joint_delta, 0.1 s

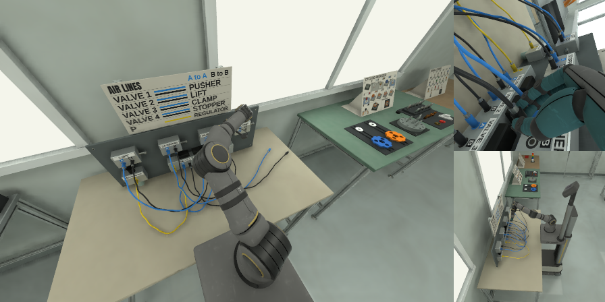R joints -22 58 -72 80 95 101 -145, 557 -48 229, 34 5 -94, 1 100 5, 9, tips 12 28 105, 19 49 106, 5 49 105. Torso joints 585. Base. Camera 14 127 758, 64 -28 -72, -40 -92 0

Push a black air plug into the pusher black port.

R509508506480501498520491t502516495i498491497m500494497 B500500500
